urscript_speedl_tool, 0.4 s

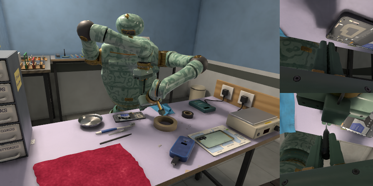R 26 292 836, -1 100 -1, -59 -1 -81, 11. L 31 386 825, -33 74 59, -88 -1 -48, 2. Base. Camera 419, 2 34 94, 100 -5 0

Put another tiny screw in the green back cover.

speedl(in_tool([0.000, 0.000, 0.000, 0.00, 0.00, 0.00]), a=5) # right
rq_move(255) # right
speedl(in_tool([0.058, -0.050, -0.166, 0.00, 0.23, 0.00]), a=5) # left
rq_move(242) # left
set_base([0.000, 0.000, 0.000])
